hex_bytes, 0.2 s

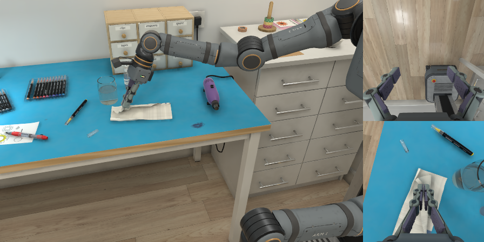R -188 563 904, -41 89 -19, -43 0 90, 1. L 157 731 353, 0 100 0, -25 0 97, 106. Camera 1367, 0 58 82, 100 -1 0

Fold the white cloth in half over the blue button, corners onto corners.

8658DB75F746827917FF6800800800800800800000
